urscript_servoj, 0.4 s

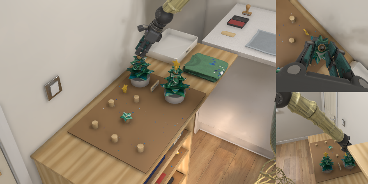R joints 132 4 8 95 27 -12 124, 899 -135 214, 43 25 -87, 50 -86 1, 32. Torso joints 804. Camera 98 1034 1151, 44 -62 -65, -83 -56 -3
servoj([2.3006, 0.0771, 0.1350, 1.6572, 0.4782, -0.2157, 2.1633])
rq_move(182)
set_torso([0.804])

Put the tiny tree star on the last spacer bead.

servoj([2.3473, 0.0656, 0.2020, 1.7839, 0.5449, -0.0489, 2.1896])
rq_move(131)
